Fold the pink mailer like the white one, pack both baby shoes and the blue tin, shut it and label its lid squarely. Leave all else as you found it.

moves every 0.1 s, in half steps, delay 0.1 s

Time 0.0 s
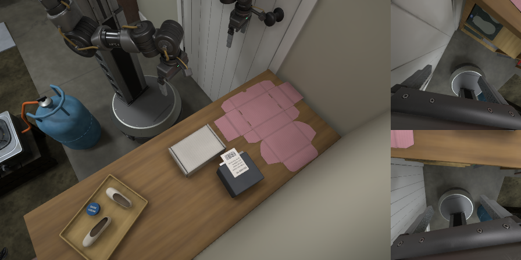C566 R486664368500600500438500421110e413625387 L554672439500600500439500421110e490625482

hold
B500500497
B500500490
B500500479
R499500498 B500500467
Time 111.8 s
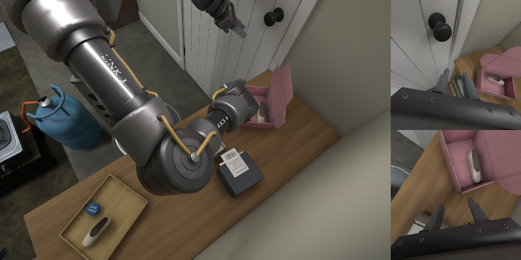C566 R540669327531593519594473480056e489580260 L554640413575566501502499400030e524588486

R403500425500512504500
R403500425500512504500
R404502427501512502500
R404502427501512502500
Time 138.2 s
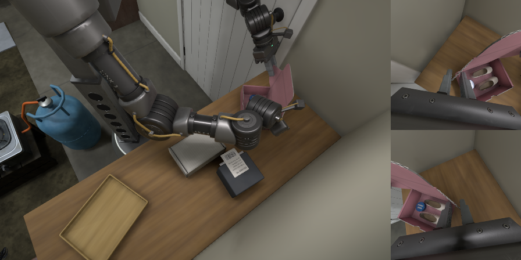C566 R580661326554581524538501408015e480623310 L584661380548581467445498417016e508611455

R481498511495524515496 L479496492508476514495
R483496515495526515500 L480496491507474512500
R485498514497528514497 L482498490507472512497
R487498517498530513500 L485498486506470513500
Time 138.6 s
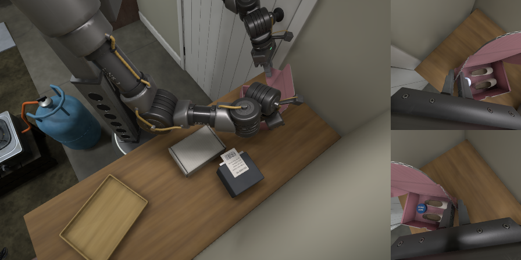C566 R576661328548587512522502403009e480624316 L581661378546586478459499409008e507611447

R488498514496530512497 L487498489507468512497
R491498517497530511500 L490498487505470509500
R496498509496530509500 L493500492504470507500
R497498511498530508500 L495500491504470507500
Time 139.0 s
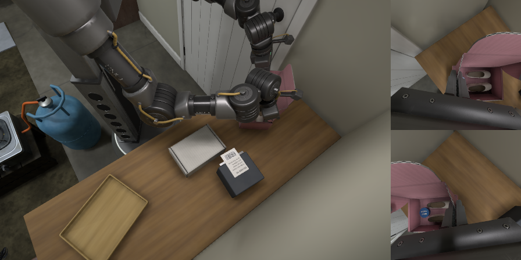C566 R574661332543590502502501400004e480625320 L578661375542590490478499402002e507609439

R497500511498528508500 L497498490504472507500
L498498492503482505500
R499500503498508501500
hold
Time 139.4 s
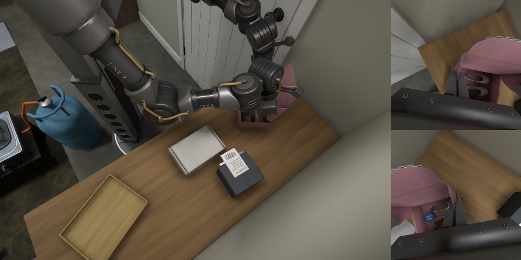C566 R574661334539592495488500401002e482624321 L578660373539592498494500400002e507607434

hold
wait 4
R501500497
hold
hold
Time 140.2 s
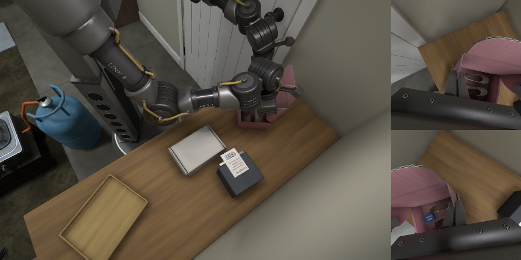C566 R574661334539592495487500401002e482624320 L577660373539592498494500400002e507607434

R500500500500500500500
hold
L498500501499500498500
R495502499499500491500 L496502500499500491500
R490506499498500480500 L491504501499500482500
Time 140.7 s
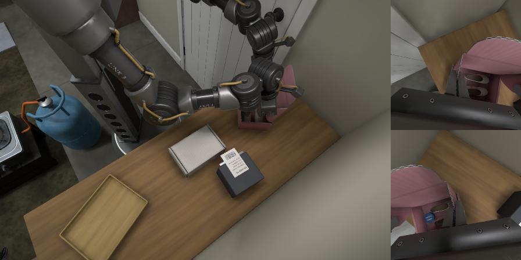C566 R574661334539592495487500401002e481624319 L577660373540592497493500400002e507608436

R486508499498502473500 L484506500499498475500
R484508500500502472500 L482508501500498472500
R484510500500500472500 L484508500500500472500
R485512502498500473500 L487510501498500473500
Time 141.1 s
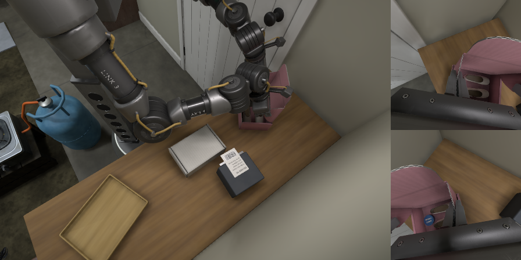C566 R572662334554584494487501401002e474622300 L575662373555583497494500400002e507610444

R486512504498500473500 L487510501498500473500
R485512502500500472500 L487510501498500473500
R486514499499500471500 L487512501500500472500
R486514499499500471500 L487512501500500472500e527474498
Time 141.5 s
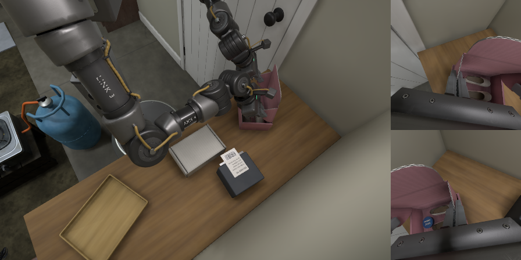C566 R569664334569572493487503401002e473616286 L572664373570572496494500400002e511607448

R488516500499500471500 L487514501499500471500
R488516500499500471500 L489514502499500471500
R489518502497500469500 L487516501497500469500
R489518502497500469500 L488518503497500469500
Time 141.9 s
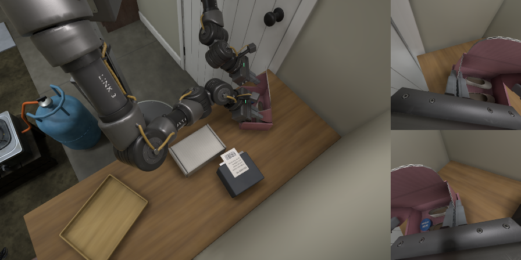C566 R567667334582556493489504401002e471617287 L570666374583556495494500400002e515603444

R490520499499502468500 L488518503497500469500
R491518501499502468500 L489518502499500471500
R493520500497502469500e487524541 L491518501499500471500
R494518501497500472500 L491518501499500471500
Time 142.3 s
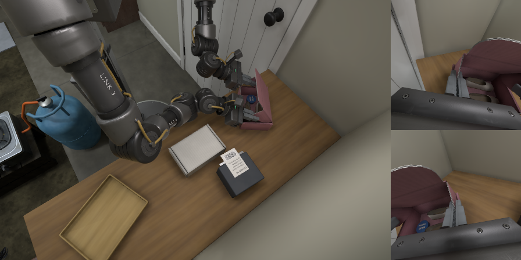C566 R565671334593536492489505401002e467622294 L568670374593536494494500400002e510604434

R496512500499500482500
L496504500499500494500
R500500500
R500500500500502500500
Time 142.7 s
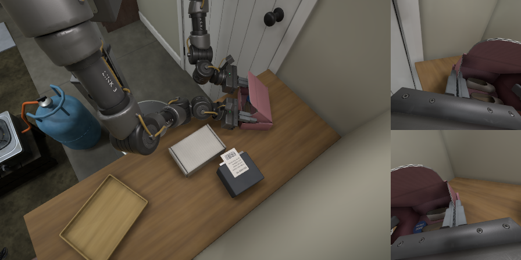C566 R564673334596526492490506401002e466624297 L567672374596526494494500400002e506606431

hold
hold
hold
L500500500500500500510
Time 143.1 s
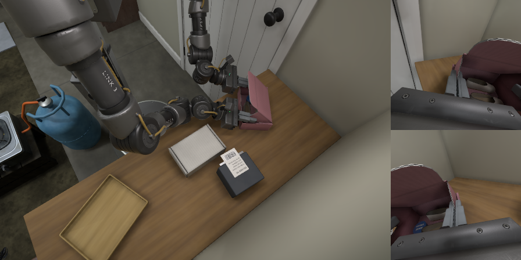C566 R564673334596526492490506401002e466624297 L567672374596526494494501400002e506606431

hold
hold
hold
L478494499500498507500
